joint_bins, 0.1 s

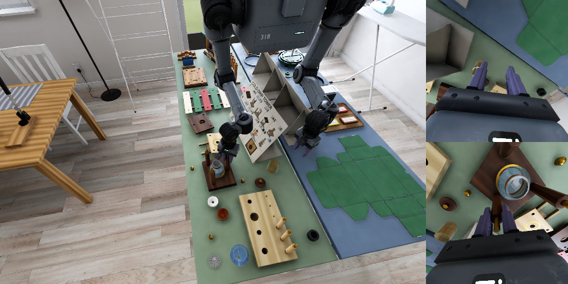R joints -18 -8 -6 104 75 -80 142, 268 -242 134, -1 0 -100, -55 -83 0, 24. L joints -11 -5 -9 106 -54 -99 -5, 326 104 191, 0 0 -100, 92 40 0, 42. Torso joints 787. Base. Camera 812 -385 974, -62 8 -78, 17 98 -3

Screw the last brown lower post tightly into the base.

128 130 126 129 129 126 137 0 128 127 129 129 128 127 127 115 127 128 128 128
